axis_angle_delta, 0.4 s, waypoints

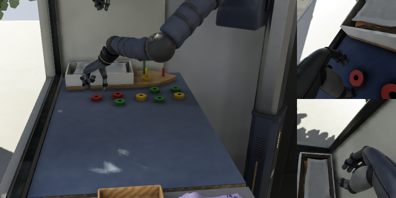R 623 195 1293, 0 0 -100, 99 13 0, 20, tips 15 29 124, 21 64 125, 4 65 125, -13 65 121, -28 66 109. L 524 375 995, 0 0 -100, -98 -22 0, 63, tips 15 -8 125, 24 -86 126, 6 -86 126, -10 -41 65, -21 -39 59. Base. Camera -416 1414 1544, 50 -77 -40, -84 -55 1

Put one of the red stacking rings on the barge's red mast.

right position: 0.0 0.0 0.0; gripper: 2.0; thumb: 0.0 0.0 0.0; index: 0.0 0.0 0.0; middle: 0.0 0.0 0.0; ring: 0.0 0.0 0.0; little: 0.0 0.0 0.0
left position: 0.0 0.0 -4.4; gripper: 6.3; thumb: 0.0 0.0 0.0; index: 0.0 0.0 0.0; middle: 0.0 0.0 0.0; little: 0.0 0.0 0.0
base: 0.0 0.0 0.0
